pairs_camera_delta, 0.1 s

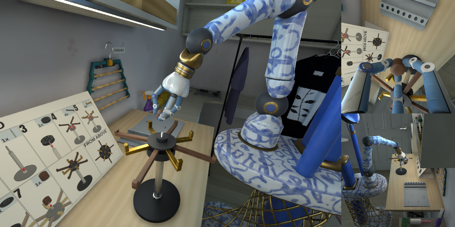R -31 3 535, -45 82 36, 79 55 -26, 25, tips 0 -21 146, 18 10 146, -18 10 146. Base. Camera 1316, 9 -91 -41

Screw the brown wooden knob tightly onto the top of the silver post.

position x=+15 y=+2 z=-58 rotation rx=+4.5 ry=-11.0 rz=-9.8 grip=-15 thumb thumb_x=+0 thumb_y=+10 thumb_z=-5 index index_x=-12 index_y=-9 index_z=-6 middle middle_x=+12 middle_y=-7 middle_z=-5 | base forward=+0 left=+0 turn_left=+0.0
